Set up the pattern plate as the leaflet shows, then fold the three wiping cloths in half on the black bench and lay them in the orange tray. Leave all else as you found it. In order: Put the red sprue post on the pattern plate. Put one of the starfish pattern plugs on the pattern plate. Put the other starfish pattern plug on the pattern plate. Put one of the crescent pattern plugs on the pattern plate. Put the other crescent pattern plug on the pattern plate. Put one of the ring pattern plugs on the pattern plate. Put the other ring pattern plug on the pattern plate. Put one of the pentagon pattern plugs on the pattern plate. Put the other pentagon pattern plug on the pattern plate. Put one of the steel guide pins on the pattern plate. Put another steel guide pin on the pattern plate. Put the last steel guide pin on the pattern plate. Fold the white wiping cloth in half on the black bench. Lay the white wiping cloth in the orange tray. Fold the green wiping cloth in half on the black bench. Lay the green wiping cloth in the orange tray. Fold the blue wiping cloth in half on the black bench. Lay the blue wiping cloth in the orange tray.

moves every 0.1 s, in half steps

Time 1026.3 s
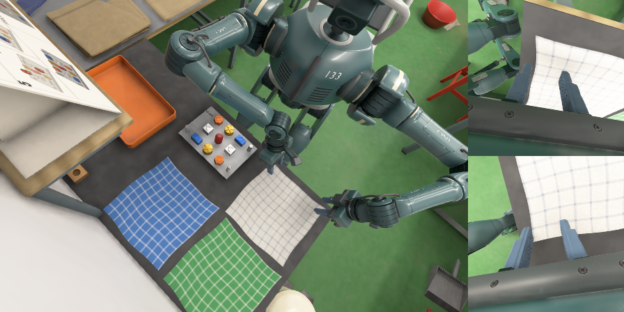C568 R570689316525594477432500426040e491617362 L606689285475594523432500426039e690627299

R502520496 L495520493
R502522496 L495522493
R502520496 L495520493
R504516497 L497516496
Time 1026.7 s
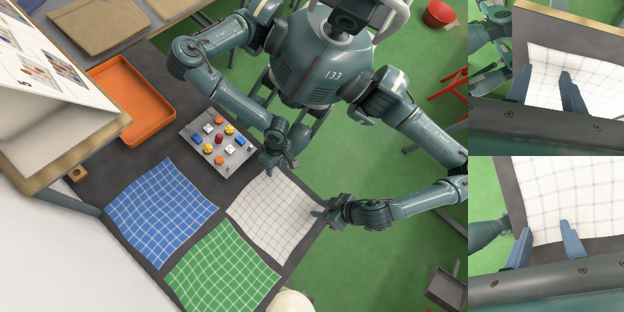C568 R570694316525594477432500426040e492620361 L605693283475594523432500426039e688627297

R501512498 L499512497
R500508500 L500510500
R500508500 L500508500
R500506500 L500506500e498508499
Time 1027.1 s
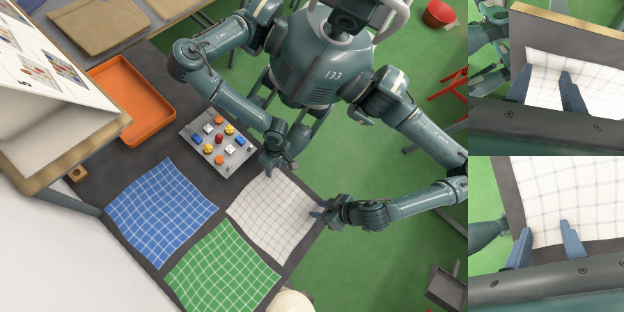C568 R570696316525594477432500426040e492621360 L605696283475594523432500426039e688627297

R500504500 Le498506499
hold
hold
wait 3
L500502500
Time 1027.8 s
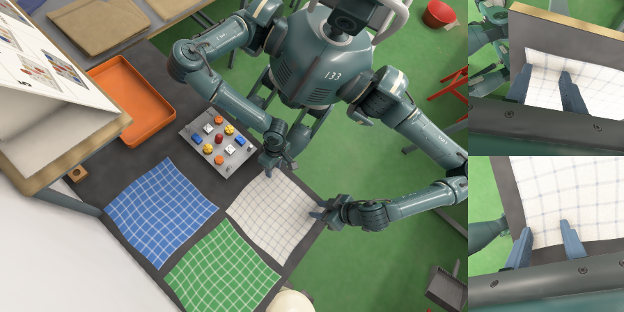C568 R570696316525594477432500426040e492622360 L605696283475594523432500426039e688628296

R500502500 L500504500
L500504500
R500504500 L500504500
L500504500
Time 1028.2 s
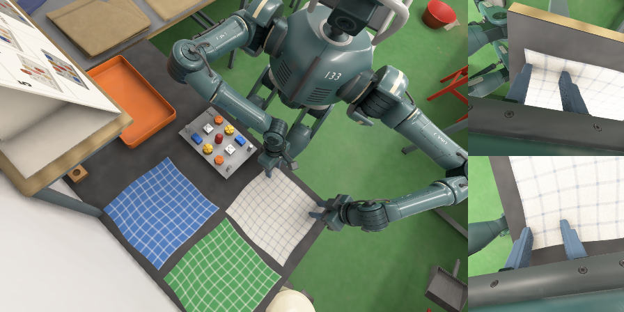C568 R570696316525594477432500426039e492622360 L605696283475594523432500426039e688628296

L500504500
hold
hold
R498504499 L500504500
L500506500
hold
R500506500
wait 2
R498506499500500500496 L500506500500500500496
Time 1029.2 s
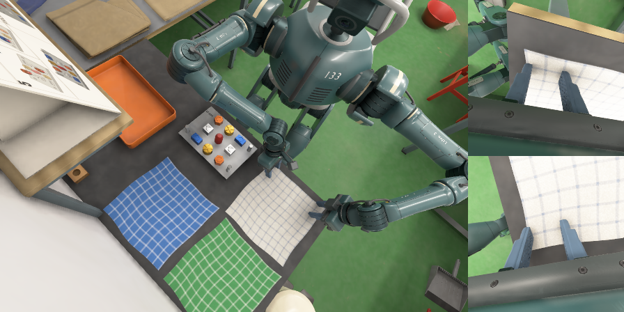C568 R570696316525594477432500426039e492622360 L605697283475594523432500426039e687628296

hold
hold
R500506500
R500506500500500500495 L500506500500500500495
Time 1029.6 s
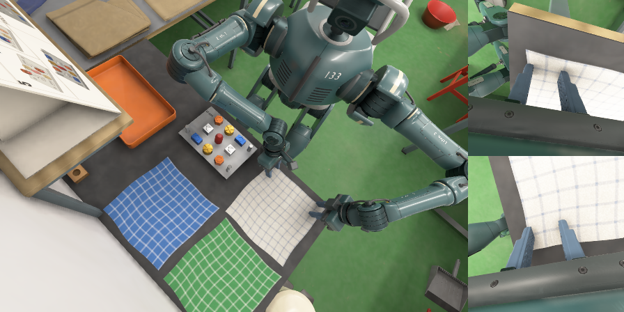C568 R570696316526594477432500426032e492622360 L605697283475594523432500426032e687628296

hold
hold
hold
R500506500502500501496 L498506499500500500496
hold
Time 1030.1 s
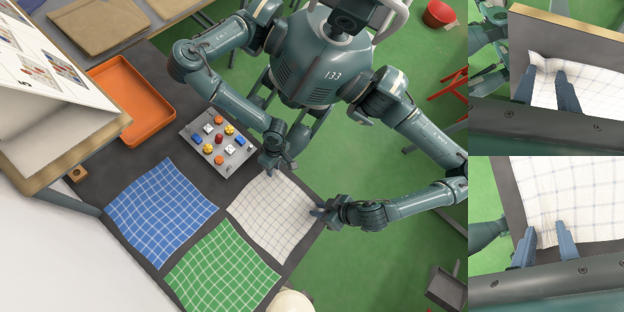C568 R570696316526594477432500426028e492622360 L605697283475594523432500426028e687628296

hold
hold
R498506499500500500495 L500506500499500502495
hold
hold
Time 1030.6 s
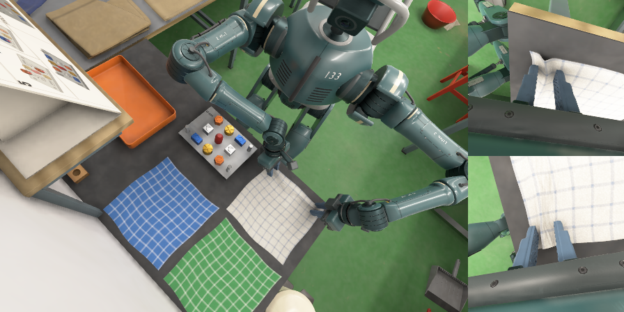C568 R570696316526594477432500426024e492622360 L605697283475594523432500426023e688628296

hold
R500506500501500503496 L499506497500500500496
hold
R498506499500500500500
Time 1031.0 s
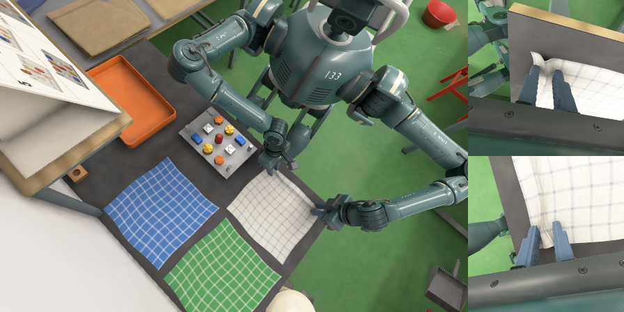C568 R570696316525594477432500426020e492622360 L605697283475594523432500426020e687628296

hold
R498506499500500500495 L499506497500500500496
hold
hold
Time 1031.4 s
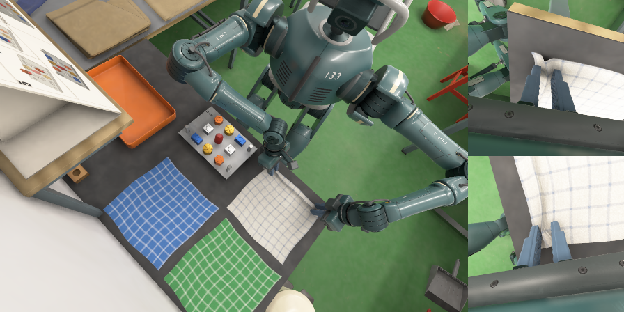C568 R570696316525594476432500426015e492622360 L605697283475594524432500426016e687628296

hold
R498506499502500501496 L500506500498500499495
hold
hold
hold
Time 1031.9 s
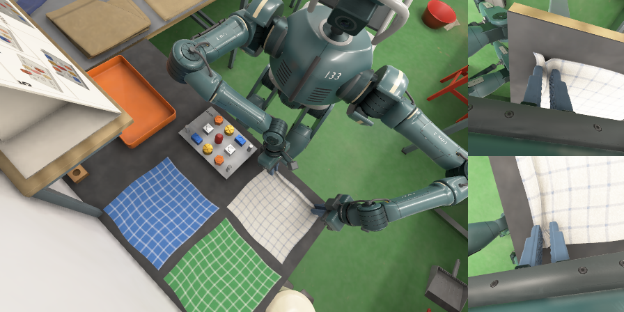C568 R570696316525594477432500426012e492622360 L605697283475594523432500426011e687628296

R500506500500500500497 L500506500500500500497
hold
hold
hold
R500506500502500501497 L499506497500498500497
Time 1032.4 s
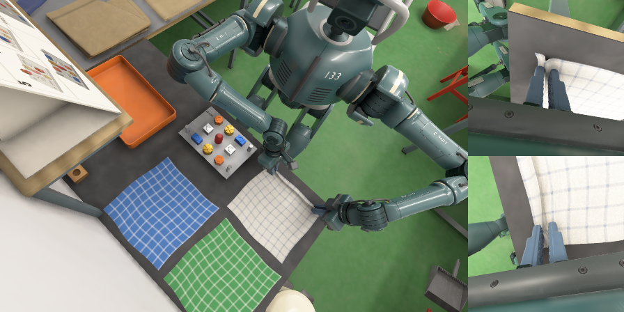C568 R570696316525594477432500426009e492622360 L605697283475594523432500426008e687628296

R500506500502500501505
L500506500500500500504
hold
hold
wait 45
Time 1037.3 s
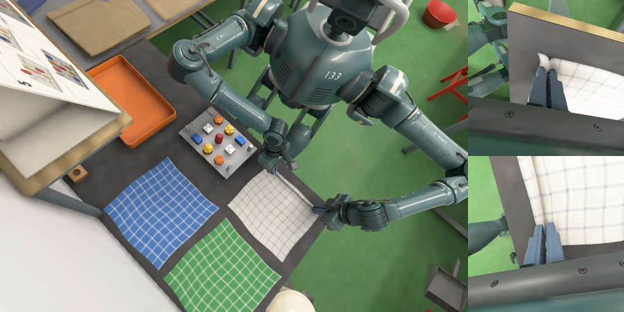C568 R570696316525594477432500426004e492622360 L605697283475594523433500426003e687628296

R498506499500500500497 L500506500502500501497
hold
hold
R498506499500500500505 L500506500500500500505
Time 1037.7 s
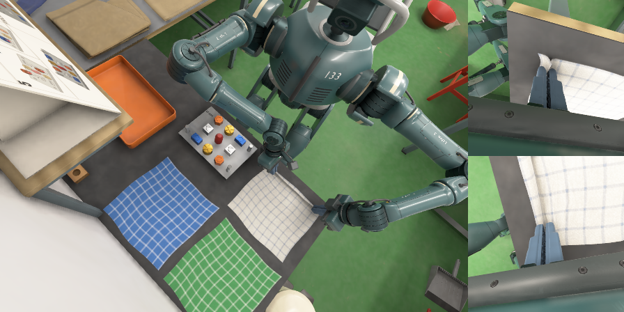C568 R570696316526594477433500426002e492622360 L605697283474594523433500426002e688628296

hold
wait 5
R498502499 L500502500
R498496499 L500496500
R496486498 L499486497
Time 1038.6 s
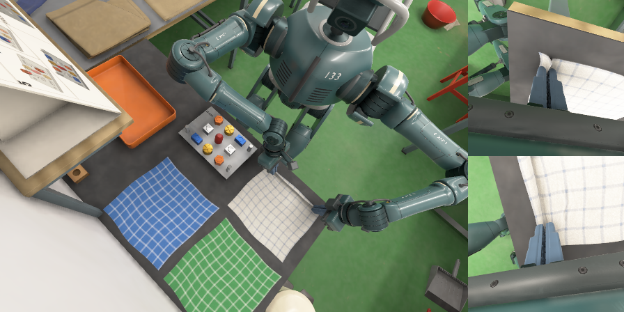C568 R570695315526594477433500426003e492622360 L604696283474594523433500426002e688628296

R496476498 L497476496
R496470498 L497470496
R497466496 L497464496
R497460496 L497460496
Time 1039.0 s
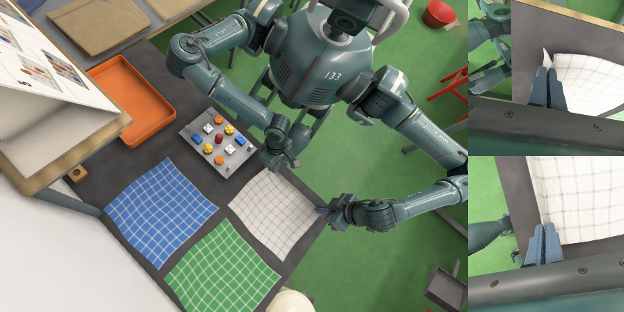C568 R569689315525594477432500426003e491619362 L604689282474594523433500426002e688627297

R496456495 L496456495
R494448495 L494448495
R494442495e501468512 L494442495
R496438495 L496438495
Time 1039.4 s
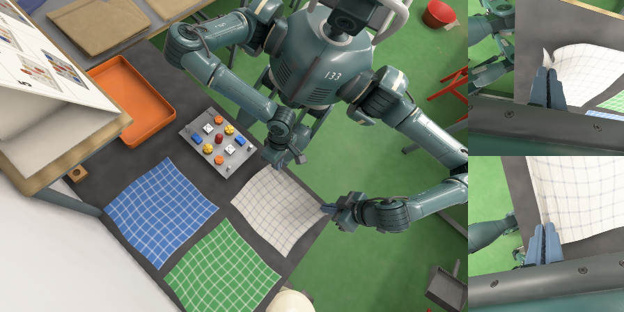C568 R568676314525594477432500426003e491613364 L603677281474594523433500426002e687625297

R496438495 L496438495
R496440495 L496440495
R496440495 L496442495
R497444496 L497444496
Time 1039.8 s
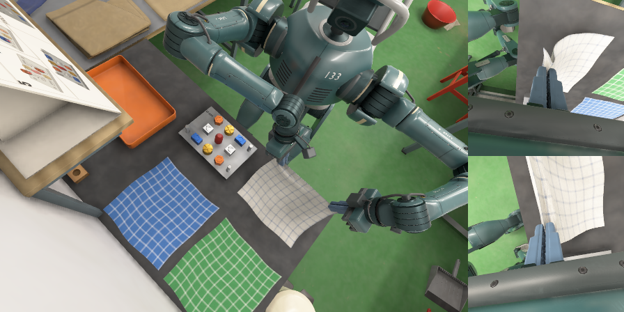C568 R567663313525594477432500426003e491608367 L602663280474594523433500426002e685621296

R499448497 L499446497e493474501
R502452501 L502452501e495478502
R503454504 L503456504
R503458504 L503458504
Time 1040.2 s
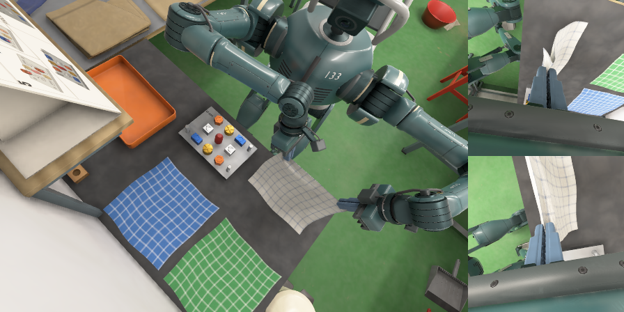C568 R568652313525594477432500426003e492603368 L602652280475594523433500426002e684617296

R503460504 L503458504
R504460505 L504462505
R504464505 L504466505
R503474504 L503474504
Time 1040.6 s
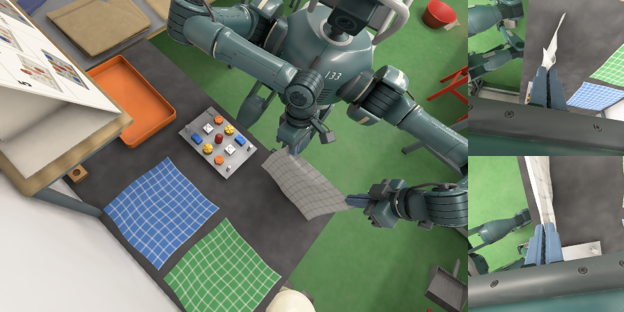C568 R569644314525594477432500426003e493600369 L603644281475594523433500426002e684615296

R501486503 L502484501
R502494501
L500498500
R500500500
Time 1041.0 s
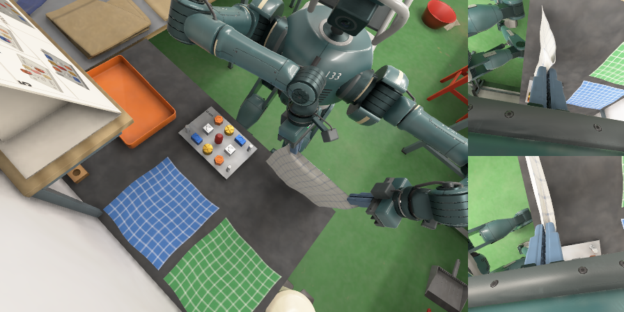C568 R569643314525594477432500426003e494599369 L603643281475594523433500426002e683614296

hold
hold
hold
hold
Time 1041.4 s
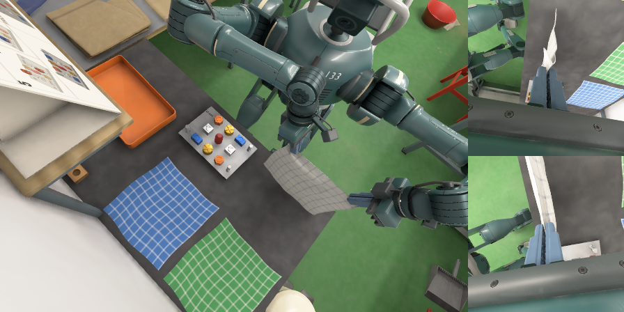C568 R569643314525594477432500426003e494599369 L603643281475594523433500426002e683614296

hold
hold
hold
hold
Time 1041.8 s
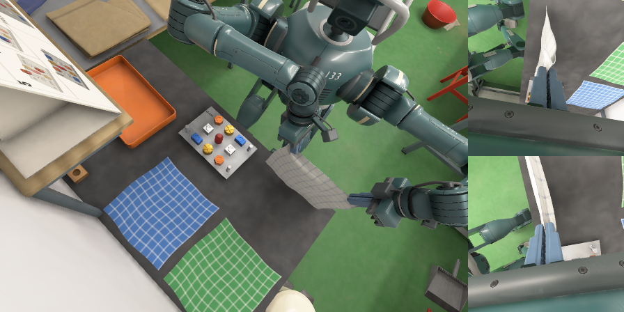C568 R569643314525594477432500426003e494599369 L603643281475594523433500426002e683614296

hold
hold
hold
hold
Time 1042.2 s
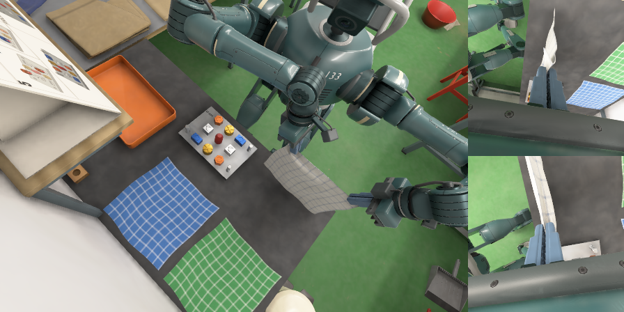C568 R569643314525594477432500426003e494599369 L603643281475594523433500426002e683614296

hold
hold
hold
hold
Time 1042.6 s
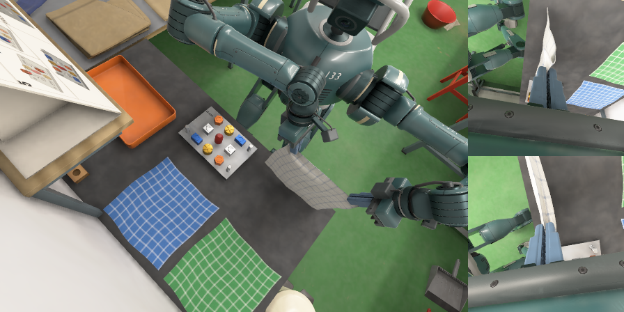C568 R569643314525594477432500426003e494599369 L603643281475594523433500426002e683614296

hold
hold
hold
hold
